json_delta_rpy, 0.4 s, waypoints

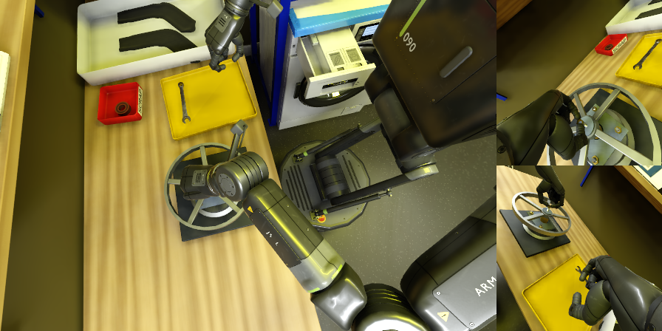R 385 -253 190, 0 0 -100, 91 42 0, 13, tips 17 27 106, 18 67 108, 6 44 74, -10 40 66, -21 39 60. L 518 50 142, 3 -6 -100, -94 34 -5, 3, tips 18 -34 106, 18 -57 107, 6 -45 62, -10 -42 56, -22 -41 51. Base. Camera 412 222 710, -2 -31 -95, -97 23 -6

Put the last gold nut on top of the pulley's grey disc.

{"right": {"position": {"x": 0.2, "y": -0.2, "z": -0.2}, "thumb": {"thumb_x": -0.1, "thumb_y": 0.0, "thumb_z": 0.0}, "index": {"index_x": 0.0, "index_y": 0.0, "index_z": -0.1}, "middle": {"middle_x": 0.0, "middle_y": 0.0, "middle_z": 0.1}, "little": {"little_x": 0.3, "little_y": 0.0, "little_z": -0.4}}, "left": {"position": {"x": -1.1, "y": -1.1, "z": -1.5}, "rotation": {"roll": -5.4, "pitch": 5.9, "yaw": -0.3}, "grip": 0.00, "thumb": {"thumb_x": 0.2, "thumb_y": -3.9, "thumb_z": -2.0}, "index": {"index_x": 0.4, "index_y": 4.0, "index_z": -1.9}, "middle": {"middle_x": 0.0, "middle_y": 0.0, "middle_z": -0.1}, "ring": {"ring_x": -0.5, "ring_y": 0.5, "ring_z": 0.5}, "little": {"little_x": 0.4, "little_y": 0.0, "little_z": 0.0}}}
